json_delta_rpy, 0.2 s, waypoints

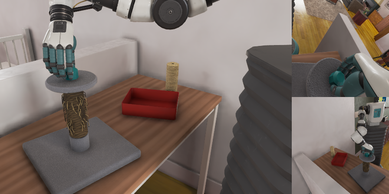R 587 -256 298, 0 0 -100, 0 100 0, 37, tips 19 21 124, 21 73 126, 4 72 125, -12 67 122, -28 69 109. Base. Camera 455 419 536, -12 -89 -44, -99 12 1

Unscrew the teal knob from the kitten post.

{"arm": {"position": {"x": -0.6, "y": -0.5, "z": -0.1}, "rotation": {"roll": 0.3, "pitch": 0.5, "yaw": -15.0}, "grip": 0.51, "thumb": {"thumb_x": -4.0, "thumb_y": -7.0, "thumb_z": 0.0}, "index": {"index_x": -0.6, "index_y": 5.9, "index_z": 0.1}, "middle": {"middle_x": 0.0, "middle_y": 5.6, "middle_z": 0.7}, "ring": {"ring_x": 0.0, "ring_y": 11.0, "ring_z": 0.0}, "little": {"little_x": 0.0, "little_y": 11.0, "little_z": 0.0}}, "base": {"forward": 0.1, "left": 0.0, "turn_left": 0.0}}
